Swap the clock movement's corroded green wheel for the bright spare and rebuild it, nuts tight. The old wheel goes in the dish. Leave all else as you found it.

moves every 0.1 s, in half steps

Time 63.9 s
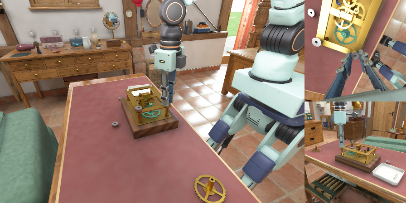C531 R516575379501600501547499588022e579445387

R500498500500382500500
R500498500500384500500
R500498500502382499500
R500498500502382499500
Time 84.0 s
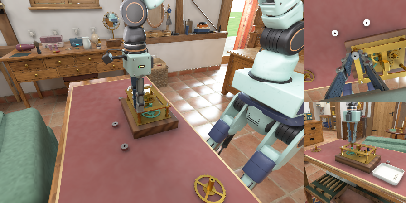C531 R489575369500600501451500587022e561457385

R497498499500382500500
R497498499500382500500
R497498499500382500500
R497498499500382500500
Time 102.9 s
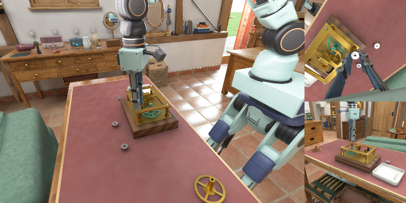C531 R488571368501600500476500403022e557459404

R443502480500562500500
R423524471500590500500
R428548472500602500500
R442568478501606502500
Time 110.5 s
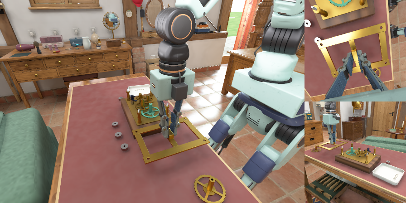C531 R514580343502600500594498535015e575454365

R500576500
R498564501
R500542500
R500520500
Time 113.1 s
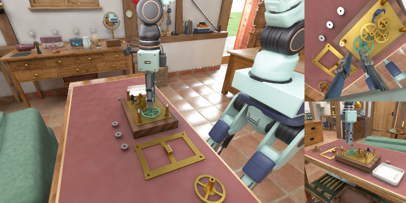C531 R499574379501600500512500599025e568451388

R459500602
R461502597
R464500585
R474500564
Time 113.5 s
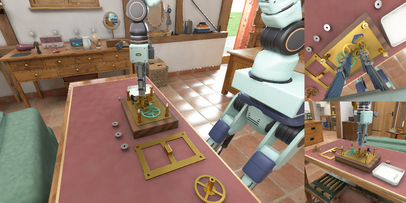C531 R490574399502600500507500600025e562454397

R484500538
R492500517
R498500505
hold
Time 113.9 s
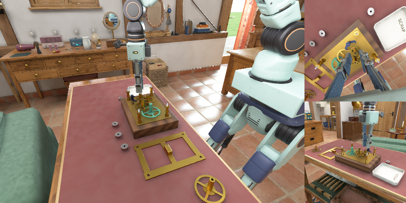C531 R488574405501600500507500600025e561455399

R500500500
hold
R500504500
R502512499500504500500
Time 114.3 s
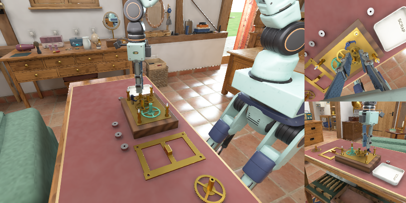C531 R488575405501600500507500600025e561455399

R502522499500506500500
R500528500
R500526500
R500520500
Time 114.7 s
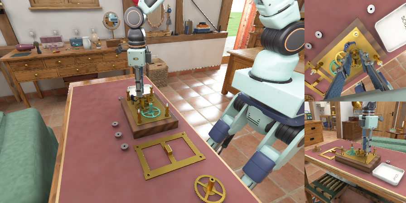C531 R488580405501600500510500600025e558457398

R500510500501498502482
R500502500501496502500
R500498500500494500500
hold
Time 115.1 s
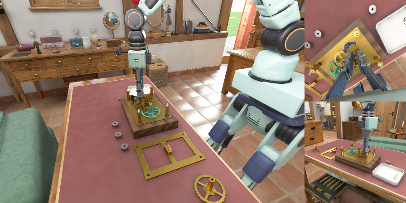C531 R489581405501600500507500600012e558457399

hold
R500500500
hold
R500500500500500500504
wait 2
R500492500
R500480500
R500458500
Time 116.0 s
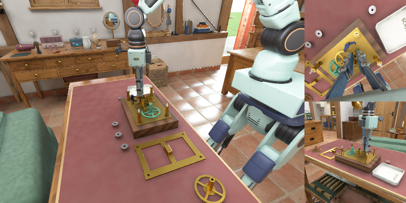C531 R488579405501600500506500600012e559457399

R500442500
R500442500
R497456497
R479474488
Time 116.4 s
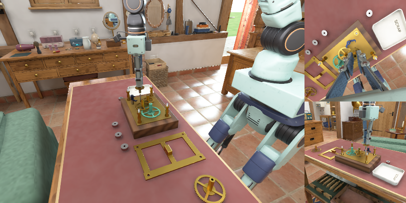C531 R488568405501600500506500600012e564453399

R459492477
R434506462
R414514451
R409534449
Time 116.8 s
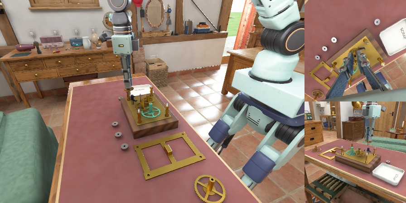C531 R477567398502600500506500600012e554461395

R415556453
R438572465
R461580478
R480576489
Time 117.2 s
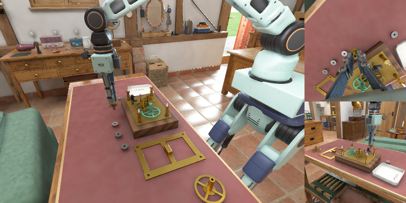C531 R461582389502600501506499600012e541478392

R492562497
R500540500
R503520501
R500508500
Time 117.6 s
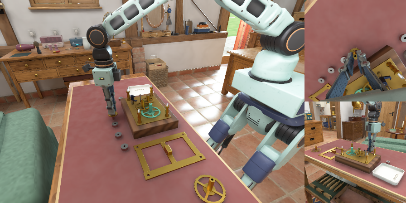C531 R460592389501600500506500600012e538483391

hold
R500500500
hold
R500500500500500500514
hold
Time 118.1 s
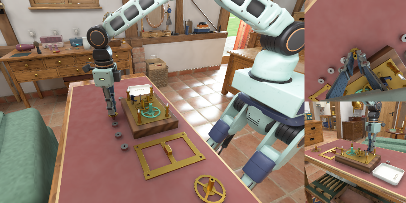C531 R460592389501600500506500600012e538483391

hold
hold
hold
R500494500
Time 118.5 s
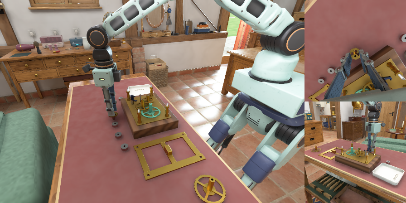C531 R460592389501600500506500600026e538483391

R500482500
R503460501
R505440502
R521432508
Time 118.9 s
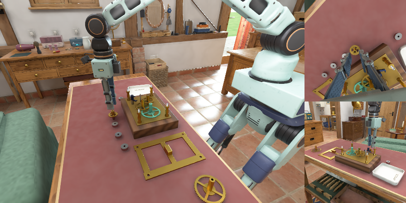C531 R460584389501600500506500600026e541479392

R542438514
R565458523
R587480531
R599494534
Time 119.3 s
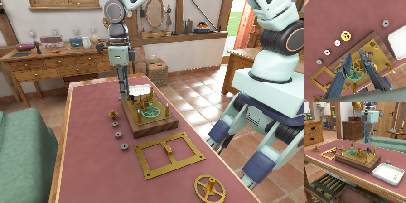C531 R474575394500600500506500600026e552464394

R597498535
R590500534
R576500527
R552500518
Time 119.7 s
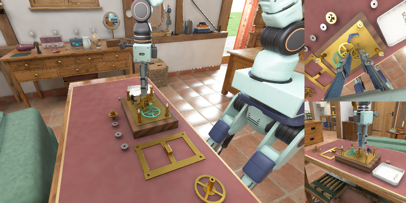C531 R495574401500600500506500600026e565452397

R527500510
R510502502
hold
hold
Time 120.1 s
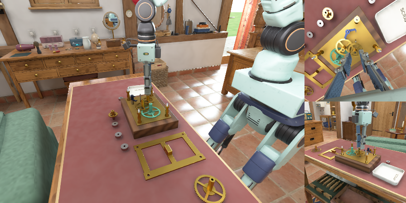C531 R497575402501600500506500600026e567451397

R498500501
hold
hold
R500508500500504500500
R500516500500506500500
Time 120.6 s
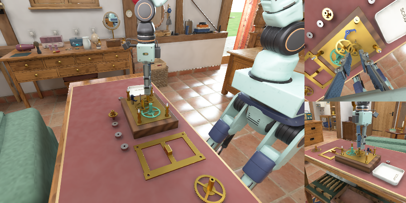C531 R497575402501600500508500600026e566451397

R500526500500504500500
R500530500
R500524500
R498512501500500500482
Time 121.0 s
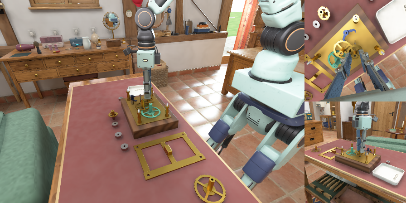C531 R497581402501600500509500600026e563453397

R500504500500498500500
R500502500500494500500
hold
hold
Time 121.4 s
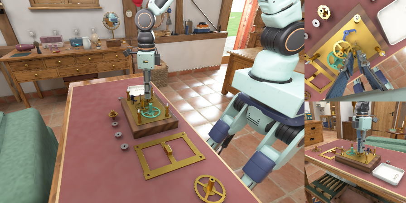C531 R497581402501600500507500600012e563454397

hold
hold
R500492500
R501480502
R500454500
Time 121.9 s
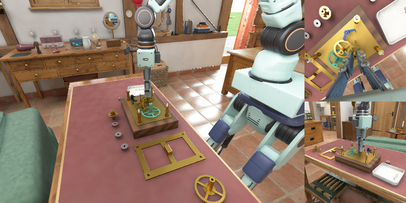C531 R497578402501600500507500600012e564453397

R500432500
R501428497
R498438492
R491462467
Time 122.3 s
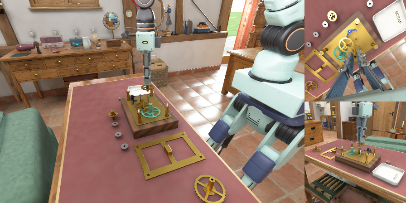C531 R497565401501600500507500600012e571448397

R483484439
R478498413
R472500396
R471500388
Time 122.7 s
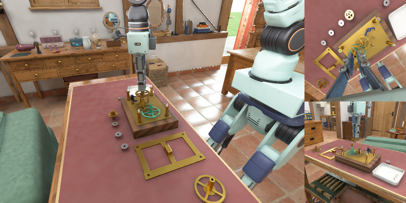C531 R491563381501600501507499600012e568450391

R471502388
R471510388
R469522389
R469546389
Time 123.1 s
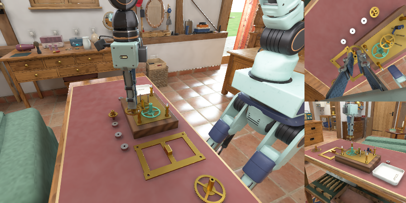C531 R485567356502600501507499600012e561458380

R471566392
R474580400
R477586412
R483580439
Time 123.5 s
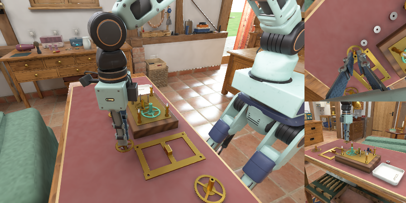C531 R480584335502600502507498600012e552473368

R490568469
R496544491
R497522499
R501506502498500501500
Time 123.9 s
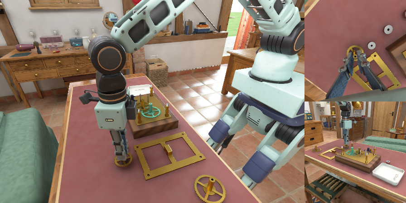C531 R479593333501600501507499600012e548480365

R501502502
hold
hold
R500502500500500500514
hold
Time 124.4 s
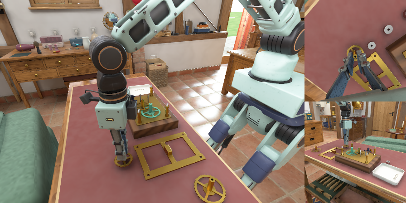C531 R479593333501600500507500600012e548479365

hold
hold
R500494500
R500484500
